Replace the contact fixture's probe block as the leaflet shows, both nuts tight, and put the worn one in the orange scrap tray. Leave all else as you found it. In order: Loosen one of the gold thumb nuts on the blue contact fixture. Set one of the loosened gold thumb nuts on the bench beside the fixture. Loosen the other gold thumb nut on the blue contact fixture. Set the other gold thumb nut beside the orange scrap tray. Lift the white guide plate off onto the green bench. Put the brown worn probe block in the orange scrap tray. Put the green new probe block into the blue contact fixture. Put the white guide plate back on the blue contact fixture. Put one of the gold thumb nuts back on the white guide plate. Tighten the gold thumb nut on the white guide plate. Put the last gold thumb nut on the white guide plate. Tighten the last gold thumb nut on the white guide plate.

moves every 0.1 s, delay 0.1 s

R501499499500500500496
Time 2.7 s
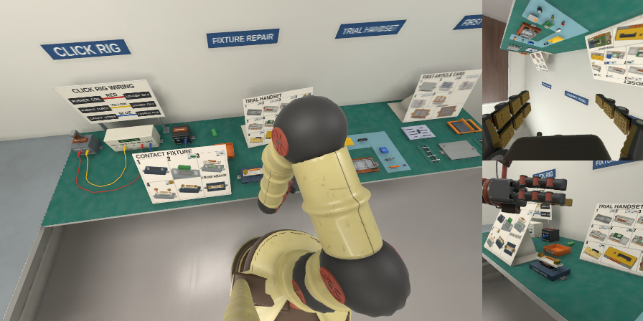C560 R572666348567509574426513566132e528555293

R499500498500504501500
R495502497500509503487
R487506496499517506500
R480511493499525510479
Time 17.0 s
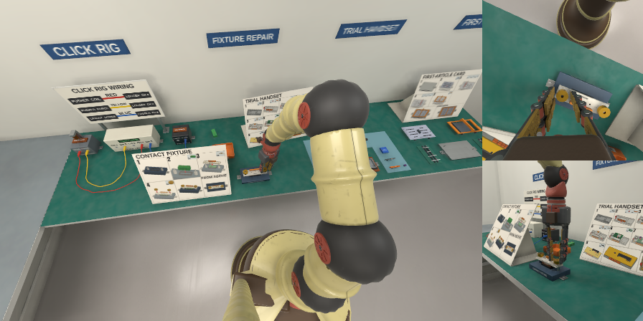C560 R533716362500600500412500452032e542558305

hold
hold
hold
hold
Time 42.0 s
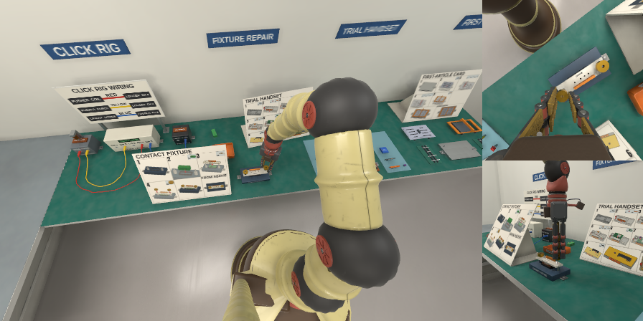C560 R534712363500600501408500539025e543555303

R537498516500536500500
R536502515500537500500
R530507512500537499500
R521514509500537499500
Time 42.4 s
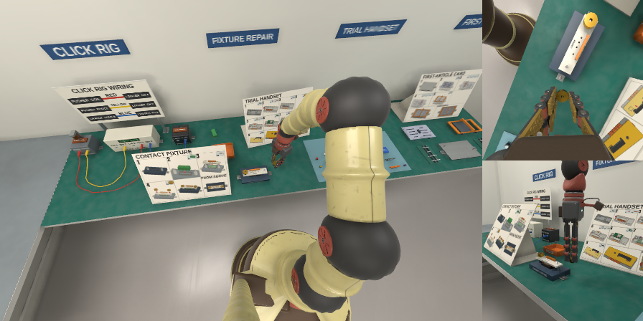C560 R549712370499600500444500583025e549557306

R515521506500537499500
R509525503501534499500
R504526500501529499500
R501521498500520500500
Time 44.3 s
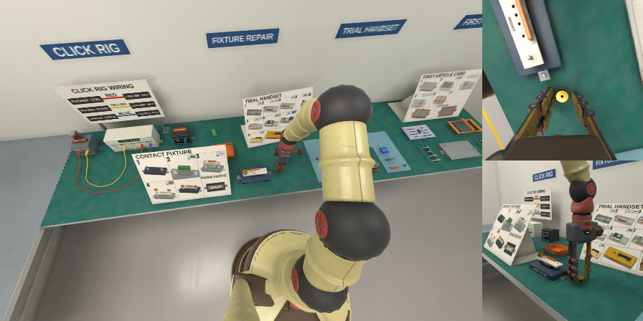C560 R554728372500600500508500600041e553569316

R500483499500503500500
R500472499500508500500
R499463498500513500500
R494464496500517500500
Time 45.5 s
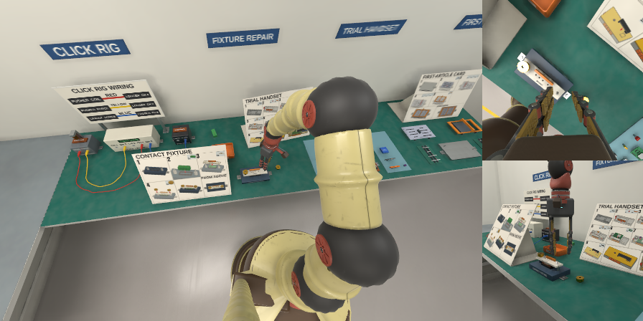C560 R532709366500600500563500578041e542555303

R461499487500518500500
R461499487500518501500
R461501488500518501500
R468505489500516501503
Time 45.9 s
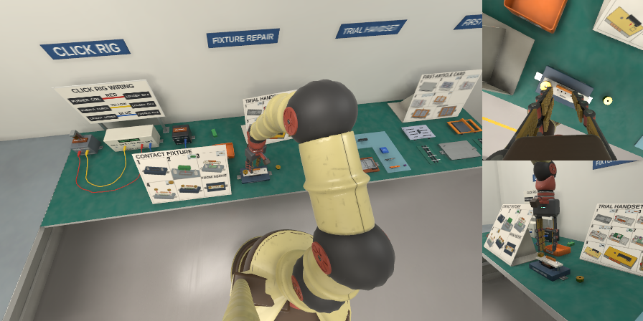C560 R517709361501600501580499560041e534555300

R479509493499514501503
R491510496500510501500
R498510498500506501500
R501508498
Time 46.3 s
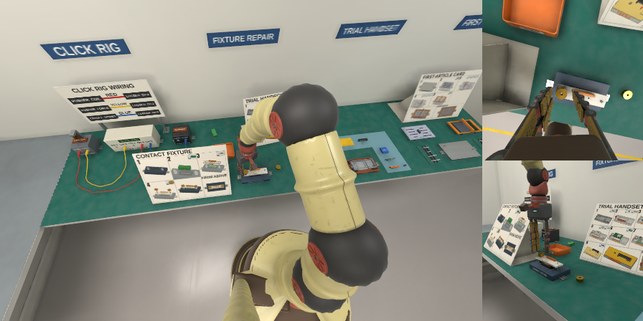C560 R507714358501600500591499542044e528557301

R501505499
hold
hold
R500498499500500500474
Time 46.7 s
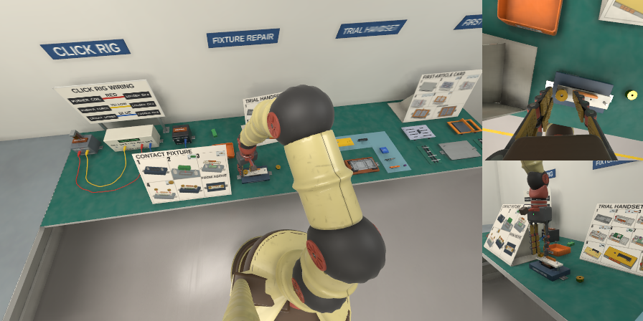C560 R507716358500600500591500541044e528559303

hold
R501499500
Re499499507
R501498499
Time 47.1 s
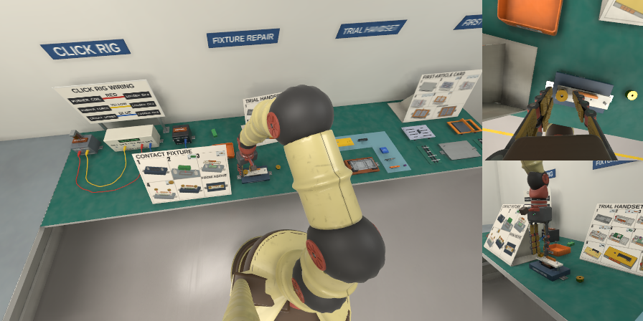C560 R507716358500600500591500541042e527559303

hold
hold
hold
hold
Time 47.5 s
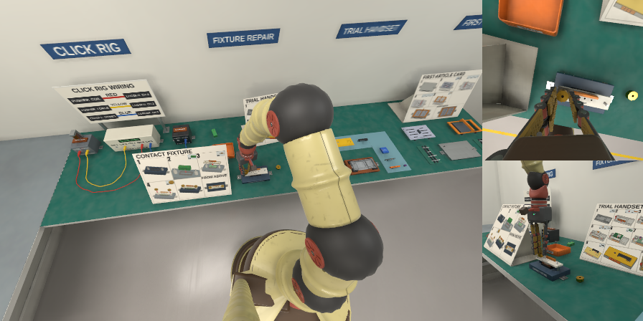C560 R507716358500600500591500541026e528558303

hold
hold
R502498498500500500504
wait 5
R502498499500478500500
R502498499500456500500
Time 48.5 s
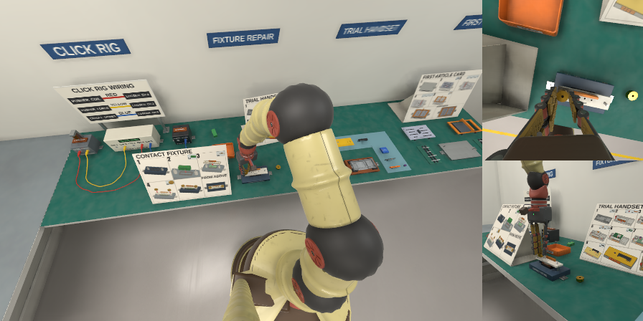C560 R507716358500600500591500541025e528558303

R502498499500446500500
R502498499500445500500
R502498499500445500500
R502498499500445500500
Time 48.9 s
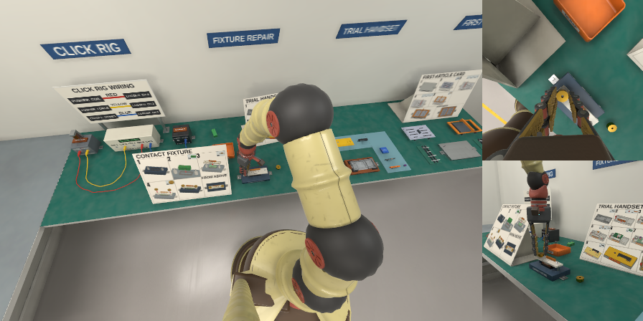C560 R507716358500600500544500590025e528558303

R502498499500445500500
R501498499500445500500
R501498499500445500500
R501498499500445500500
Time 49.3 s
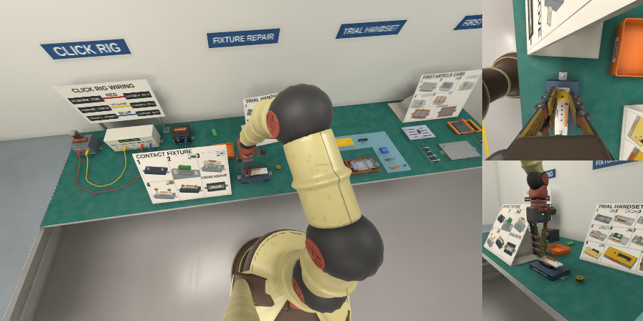C560 R506716358500600500468500595025e527558303

R501498499500445500500
R501498499500445500500
R501498500500445500500
R501498500500448501511
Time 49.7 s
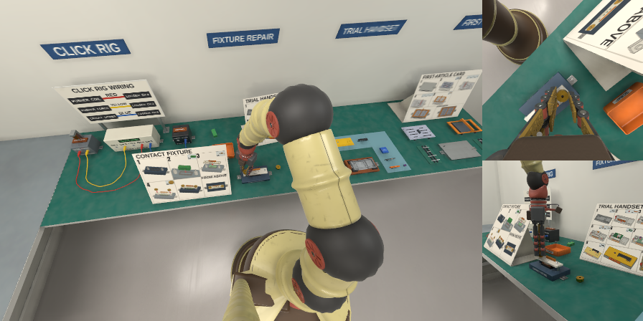C560 R506716358500600500410500544025e527559303

R501498500500461501500
R501498500501477500500
R501498500501490500500
R500498499
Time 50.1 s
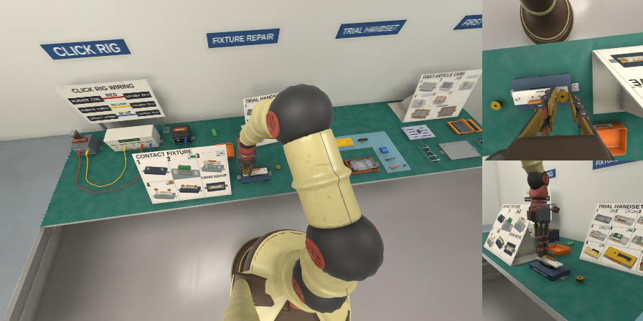C560 R506716358500600500401500489027e527559303

hold
hold
hold
hold
R501499499500521500500
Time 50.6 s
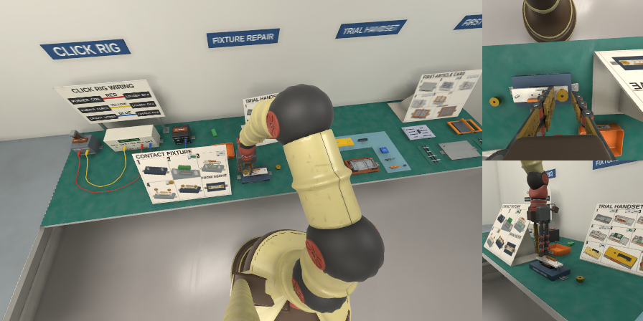C560 R506716358500600500401500486036e527558303

R501499499500542500500
R501499499500552500500
R501498499500553500500
R501498499500553500500
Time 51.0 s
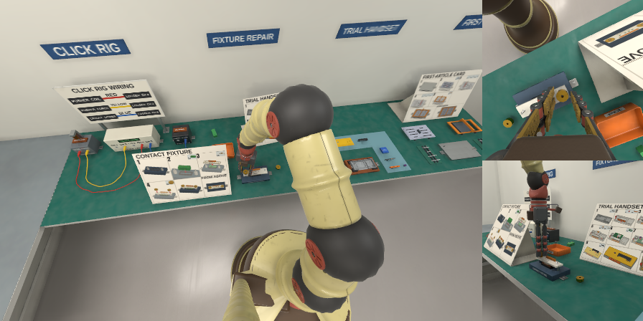C560 R506716358500600500406500534036e527559303

R501498499500553499500
R501498499500553499500
R501498500500553500500
R501498499500553500500
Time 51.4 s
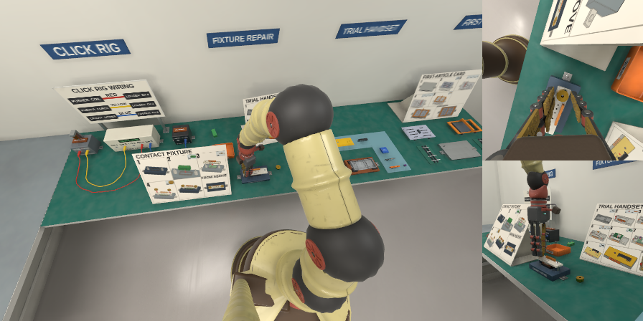C560 R506716358500600500448500585036e527559303

R502499499500553500500
R502499499500553500500
R501498499500553500500
R501498499500553499500
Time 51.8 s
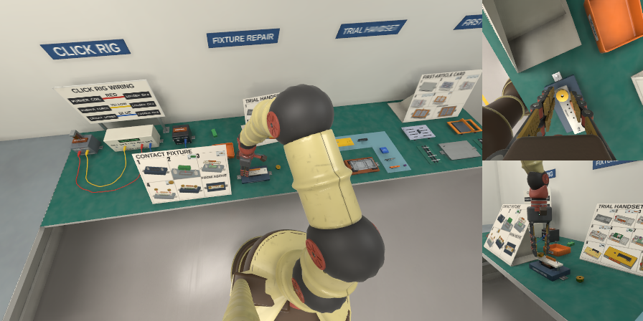C560 R507716358500600500522500598036e527559303

R501498498500553499500
R501498498500553500500
R501498498500553500500
R501498499500553500500
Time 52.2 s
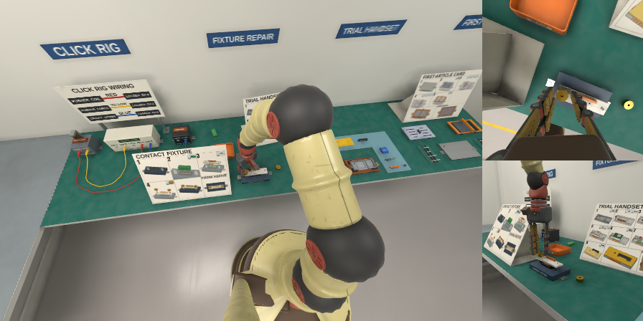C560 R507716358500600500584500555036e527559303

R501498499500553500500
R500498499500553500500
R500499498500553500482
R500499498500553500500
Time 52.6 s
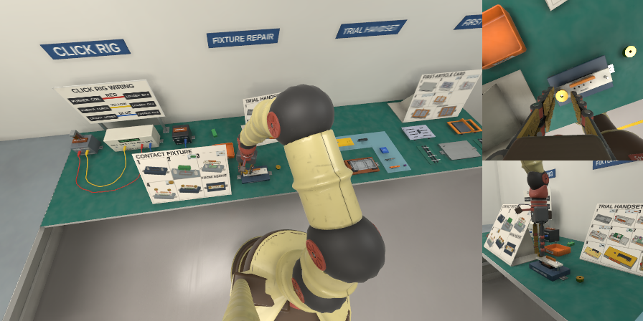C560 R507716358500600500596500471036e527559303

R501498498500549500500
R501498499500531500500
R501498499500512500500
hold
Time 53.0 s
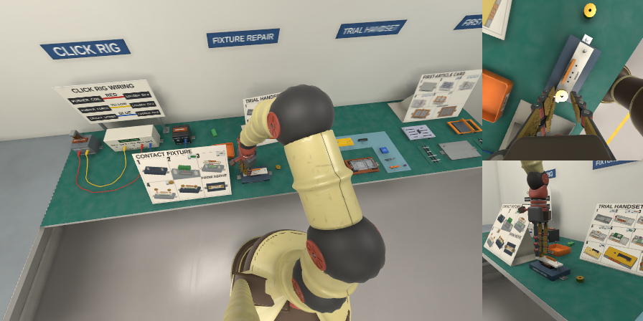C560 R507716358500600500559500419032e527559303

hold
hold
hold
R501498498500477500500
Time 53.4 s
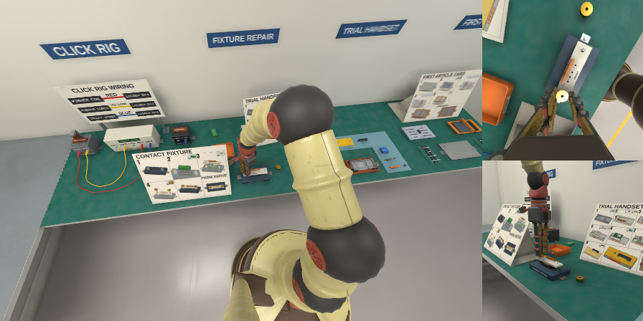C560 R507716358500600500558500418025e528559303

R501498499501454500500
R501498499501443500500
R501498499500443500500
R501498499500443501500
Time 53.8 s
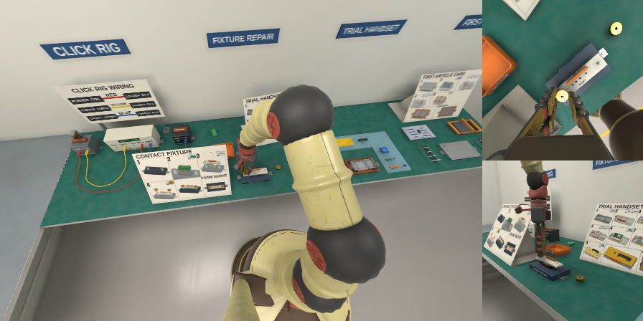C560 R507716358500600500591500458025e527559303

R501498499500443501500
R501498499500443500500
R501498499500443500500
R501498499500443500500
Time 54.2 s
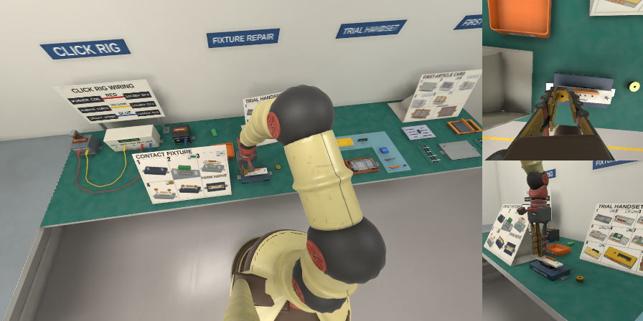C560 R507716358500600500592500538025e528559302

R501498499500443500500
R501498499500443500500
R501498499500443500500
R501498499500443500500
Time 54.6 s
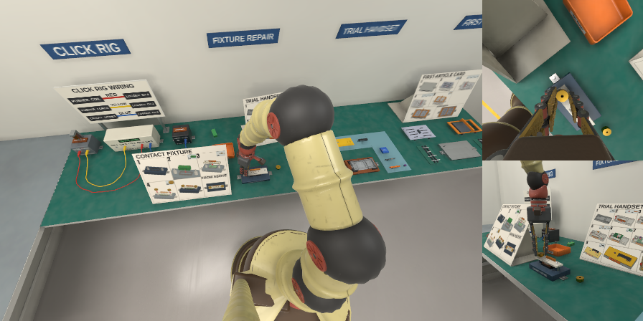C560 R507716358500600501534500594025e528559302

R501498499500443500500
R501498499500443500500
R501498498500443500500
R501498498500443500500
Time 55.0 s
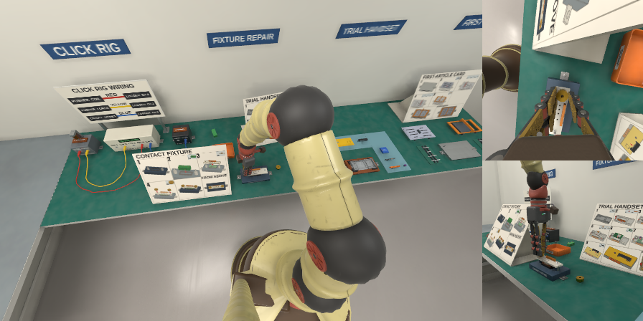C560 R506716358500600501454499589025e528559303

R501498498500443500500
R501498498500443500500
R501498498500446500511
R501498498500461500500
